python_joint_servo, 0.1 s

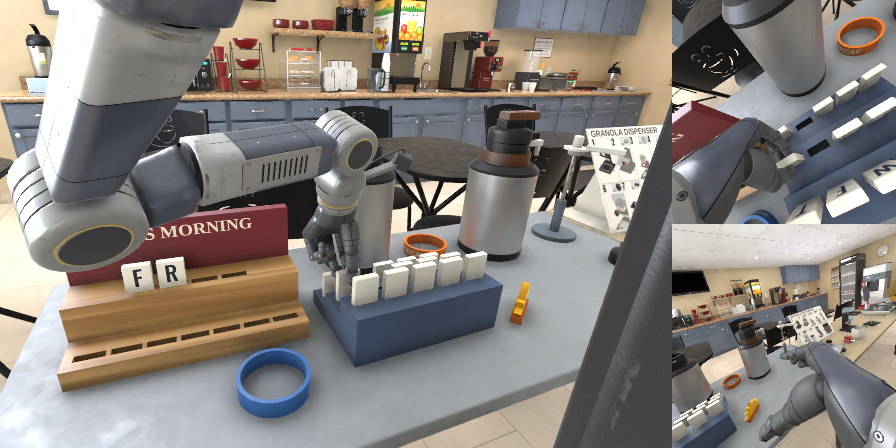R joints 29 -22 46 125 87 -87 -16, 299 -305 1049, 52 62 -58, 85 -45 28, 96, tips 15 -12 123, 21 106 124, 4 106 125, -13 107 122, -28 104 102. L joints 63 37 -100 101 19 -83 77, 418 169 846, -21 -24 -95, -81 -50 31, 9, tips 15 -34 124, 24 -58 126, 6 -59 125, -10 -41 64, -21 -39 57. Torso joints 665. Base. Camera -141 107 1173, 91 14 -39, 16 -99 2
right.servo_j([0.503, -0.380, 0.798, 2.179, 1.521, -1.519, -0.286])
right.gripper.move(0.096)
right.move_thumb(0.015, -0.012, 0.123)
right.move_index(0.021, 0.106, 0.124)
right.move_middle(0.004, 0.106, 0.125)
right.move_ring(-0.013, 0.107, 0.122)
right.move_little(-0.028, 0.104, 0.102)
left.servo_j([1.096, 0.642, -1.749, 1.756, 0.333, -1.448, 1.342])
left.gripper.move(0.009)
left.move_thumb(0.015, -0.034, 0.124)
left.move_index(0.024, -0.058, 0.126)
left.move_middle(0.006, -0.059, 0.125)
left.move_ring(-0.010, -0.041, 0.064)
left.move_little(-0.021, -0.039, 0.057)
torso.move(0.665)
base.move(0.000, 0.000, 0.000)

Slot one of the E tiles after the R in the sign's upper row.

right.servo_j([0.504, -0.380, 0.800, 2.180, 1.522, -1.521, -0.286])
left.servo_j([1.084, 0.678, -1.710, 1.820, 0.371, -1.508, 1.319])
left.gripper.move(0.000)
left.move_thumb(0.016, -0.045, 0.121)
left.move_index(0.023, -0.050, 0.123)
left.move_middle(0.006, -0.053, 0.123)
left.move_ring(-0.010, -0.041, 0.061)
left.move_little(-0.020, -0.040, 0.054)
